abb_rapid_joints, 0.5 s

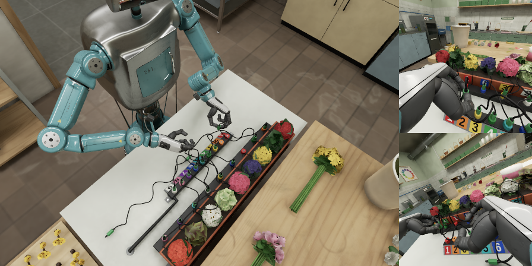R joints 35 65 -54 126 15 -18 122, 460 -124 1028, 15 92 -36, 99 -15 3, 12, tips 18 28 106, 18 66 108, 6 44 74. L joints 42 10 -53 115 -7 -95 106, 515 2 1008, 42 -51 -75, -79 -62 -2, 2, tips 17 -34 106, 18 -58 109, 7 -44 63. Torso joints 337. Base. Camera 790 -507 1945, -30 40 -87, 74 67 5
T_ROB_R: MoveAbsJ [35.0,64.5,-53.6,126.1,15.2,-17.6,121.8], vmax, fine, tool0;
T_ROB_R: g_MoveTo 11.6;
T_ROB_R: Set_thumb [17.6,28.1,106.5];
T_ROB_R: Set_index [17.6,65.8,107.7];
T_ROB_R: Set_middle [6.2,43.6,74.0];
T_ROB_L: MoveAbsJ [42.3,10.1,-53.2,115.4,-6.9,-95.0,106.1], vmax, fine, tool0;
T_ROB_L: g_MoveTo 1.7;
T_ROB_L: Set_thumb [17.3,-34.2,106.5];
T_ROB_L: Set_index [18.2,-57.5,109.0];
T_ROB_L: Set_middle [6.5,-44.3,63.4];
Set_torso [336.6];
Set_base [0.0,0.0,0.0];

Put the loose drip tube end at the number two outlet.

T_ROB_R: MoveAbsJ [53.9,72.1,-63.1,134.4,32.7,-40.3,105.9], vmax, fine, tool0;
T_ROB_R: g_MoveTo 11.8;
T_ROB_R: Set_thumb [17.8,28.0,106.3];
T_ROB_R: Set_index [17.8,65.5,107.4];
T_ROB_R: Set_middle [6.1,43.9,74.1];
T_ROB_L: MoveAbsJ [38.6,9.9,-55.6,104.5,-14.1,-86.6,113.8], vmax, fine, tool0;
T_ROB_L: g_MoveTo 0.1;
T_ROB_L: Set_thumb [19.4,-51.1,96.3];
T_ROB_L: Set_index [22.3,-40.0,97.0];
Set_base [0.0,-0.1,0.0];
